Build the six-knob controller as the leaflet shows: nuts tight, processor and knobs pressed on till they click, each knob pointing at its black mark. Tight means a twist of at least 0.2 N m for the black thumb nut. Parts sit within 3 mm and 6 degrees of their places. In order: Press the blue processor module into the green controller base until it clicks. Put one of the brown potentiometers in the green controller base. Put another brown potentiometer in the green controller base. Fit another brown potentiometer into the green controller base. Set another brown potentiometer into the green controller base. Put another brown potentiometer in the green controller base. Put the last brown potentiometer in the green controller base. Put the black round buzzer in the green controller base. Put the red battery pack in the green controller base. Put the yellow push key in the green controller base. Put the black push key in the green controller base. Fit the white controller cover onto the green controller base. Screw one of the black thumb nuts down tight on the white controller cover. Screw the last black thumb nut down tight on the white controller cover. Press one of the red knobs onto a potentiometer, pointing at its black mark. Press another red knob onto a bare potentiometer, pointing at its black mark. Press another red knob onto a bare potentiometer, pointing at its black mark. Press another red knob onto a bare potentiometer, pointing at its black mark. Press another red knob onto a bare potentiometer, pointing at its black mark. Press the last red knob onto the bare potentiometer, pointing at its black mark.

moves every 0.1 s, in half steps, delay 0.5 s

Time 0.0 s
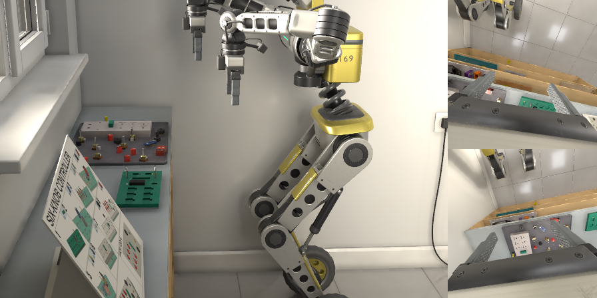C519 R476613788500600500510500401110e490569858 L504629715500600500510500401110e565571675

hold
B500500502
B500500508
B500500516
B500500524
L501500498 B500500532
R501500498 B500500540
B500500547
B500500553
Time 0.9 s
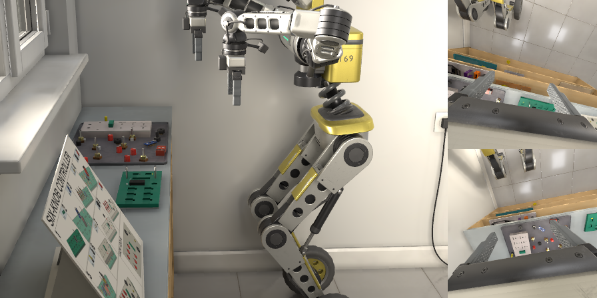C519 R476613786500600500513500401110e489569856 L506629713500600500513500401110e567571675

B500500559
B500500565
B500500570
L503500500 B500500574
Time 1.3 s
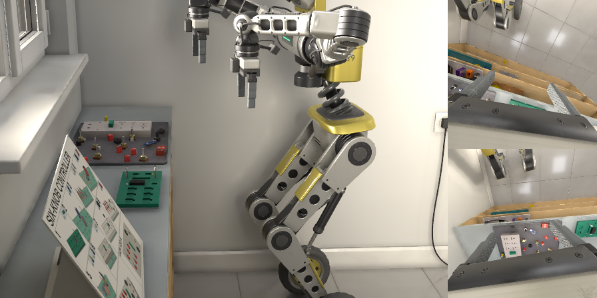C519 R479613774500600500524500403110e483569845 L517629706500600500524500403110e582571675

R501500498 B500500577
B500500580
B500500582
B500500583
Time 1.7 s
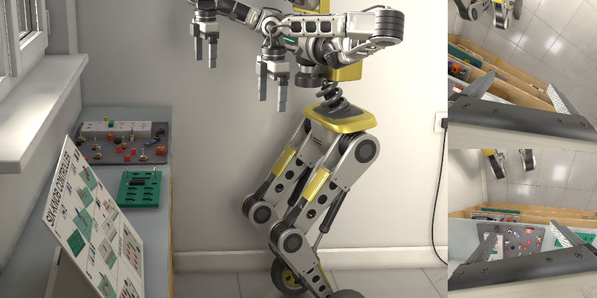C519 R486613756500600500542500409110e476569826 L536629696500600500542500409110e606571679

B500500583
B500500582
B500500581
B500500579
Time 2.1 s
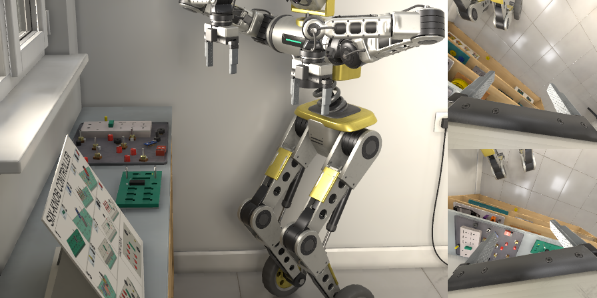C519 R499613735500600500563500422110e473569802 L563629690500600500563500422110e635571689

B500500577
B500500573
B500500568
B500500563
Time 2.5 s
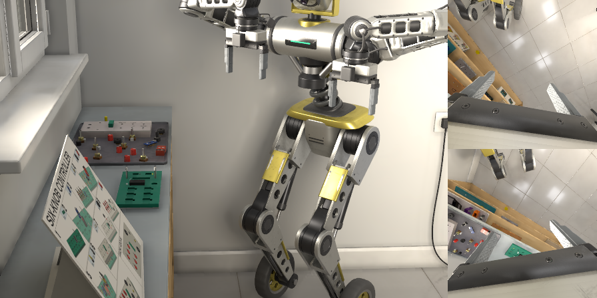C519 R518613718500600500580500440110e476569776 L591629690500600500580500440110e661571707

L498500499 B500500558
R498500499 B500500551
B500500544
R497500500 B500500537
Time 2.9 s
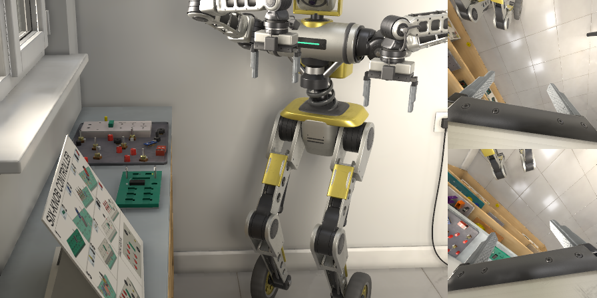C519 R538613708500600500591500459110e484569755 L615629696500600500591500459110e679571728

B500500530
B500500522
L498500499 B500500514
B500500506
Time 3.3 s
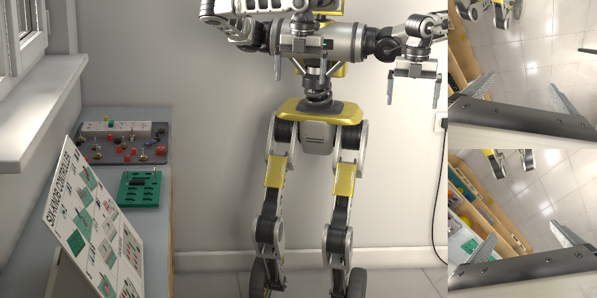C519 R553613703500600500597500474110e492569741 L631629703500600500597500474110e689571745

B504500502
B512500500
B522500500
B531500500
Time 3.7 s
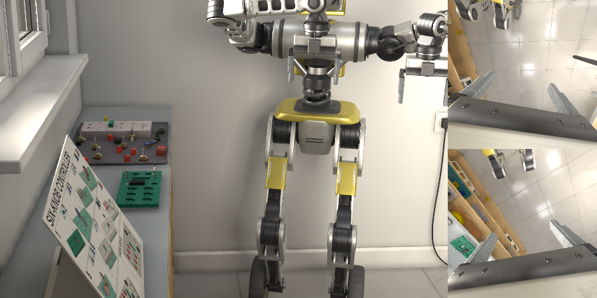C519 R560613701500600500598500481110e496569735 L638629707500600500598500481110e693571754

B540500500
R498500499 B547500500
B554500500
B559500500
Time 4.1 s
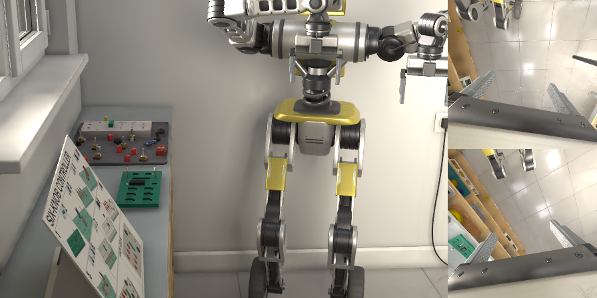C519 R559613697500600500598500481110e496569730 L637629703500600500598500481110e692571749

B564500500
B567500500
B568500500
B569500500
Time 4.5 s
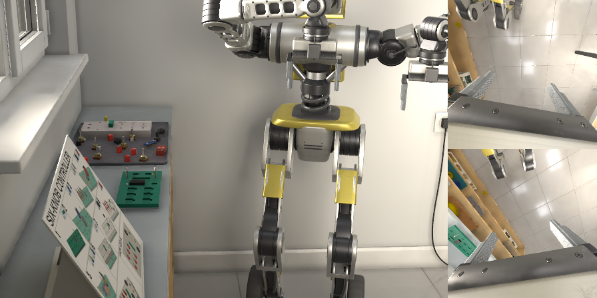C519 R555613677500600500598500481110e492569711 L633629683500600500598500481110e688571730

B568500500
B566500500
B563500500
B559500500
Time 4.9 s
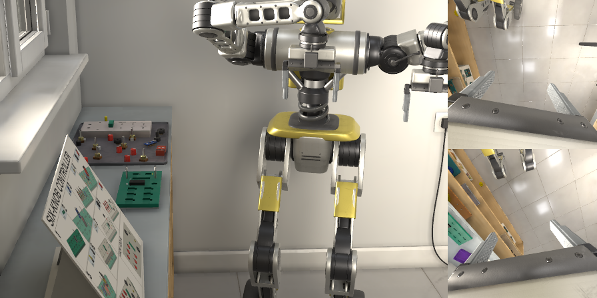C519 R550613649500600500598500481110e486569682 L628629655500600500598500481110e683571702

B553500500
B545500500
B538500500
B530500500
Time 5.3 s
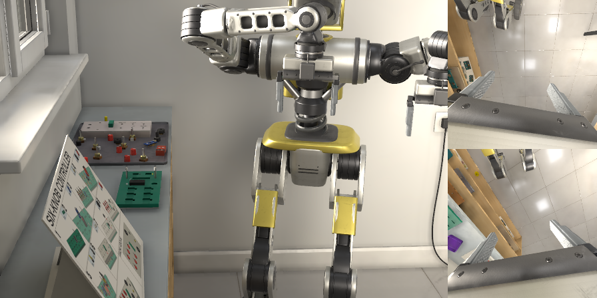C519 R544613620500600500598500481110e481569654 L622629626500600500598500481110e677571673

B521500500
B511500500
B503500498
B500500492
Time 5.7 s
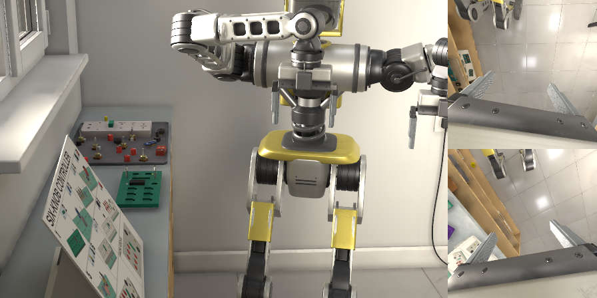C519 R540613600500600500598500481110e477569634 L618629606500600500598500481110e673571653

B500500483
B500500473
L498500499 B500500464
R499500502 L497500500 B500500456
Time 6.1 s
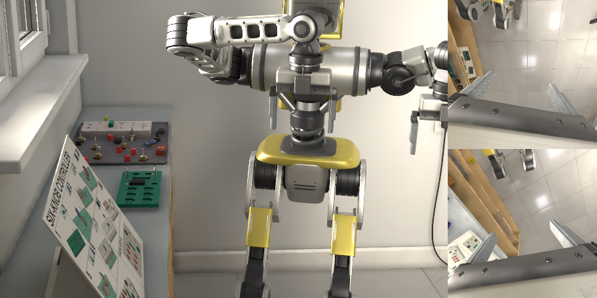C519 R539613595500600500598500481110e476569628 L617629600500600500598500481110e672571647

B501500448
B501500440
R497500500 B500500434
B500500429
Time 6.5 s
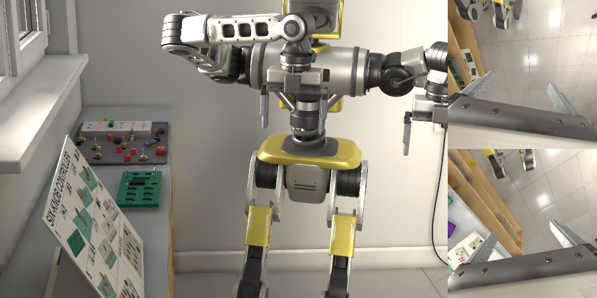C519 R532613596500600500596500474110e471569635 L610629596500600500596500474110e668571638

B500500425
L498500499 B500500422
B500500419
B500500418
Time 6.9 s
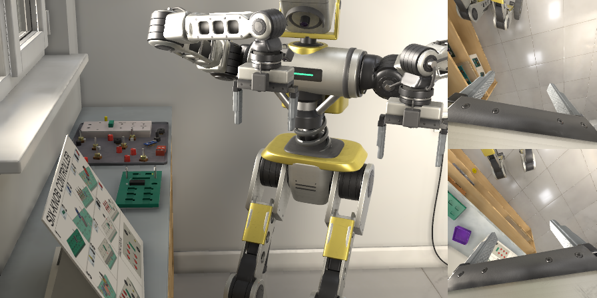C519 R515613602500600500590500457110e462569650 L592629588500600500590500457110e657570619

B500500419
B500500421
B500500423
B500500427
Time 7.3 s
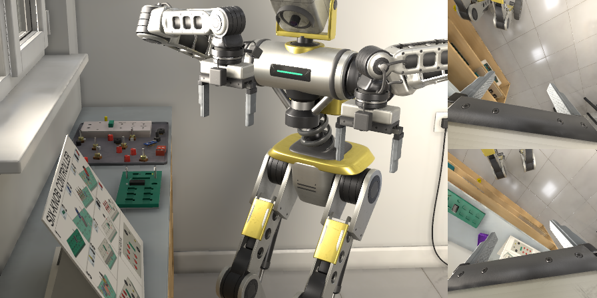C519 R494613614500600500578500437110e454569673 L566629583500600500578500437110e636570598

B500500431
B500500437
B500500444
B500500452
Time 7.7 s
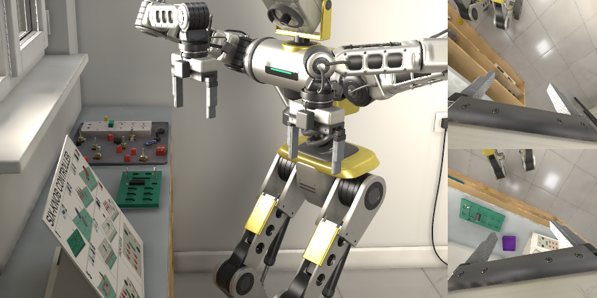C519 R477613631500600500561500420110e452569698 L539629583500600500561500420110e611570581

R501500498 B500500460
B500500468
L501500498 B500500477
B500500487
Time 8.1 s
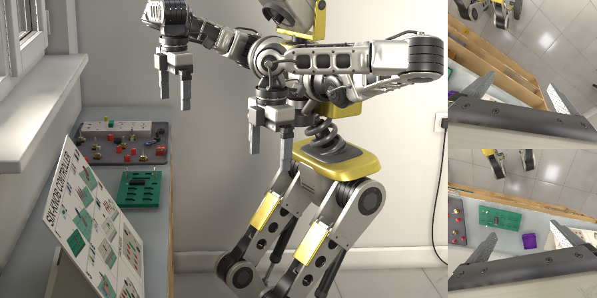C519 R466613648500600500544500410110e455569718 L518629589500600500544500410110e588570573

R501500498 L503500500
hold
hold
hold
